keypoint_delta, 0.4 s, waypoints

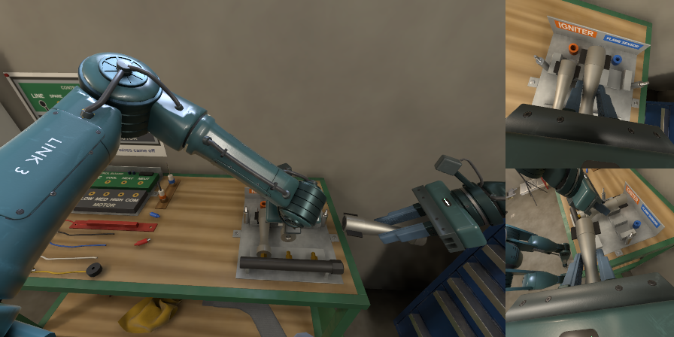R 258 333 259, -73 67 17, 22 -1 98, 26. L 86 413 364, 2 81 59, 100 0 -4, 26. Base. Head 12 36. Camera 494, 0 58 81, 100 0 0

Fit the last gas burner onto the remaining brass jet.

R500500500506499525494499474 L500505500477500501528500499 B500500500 E499500
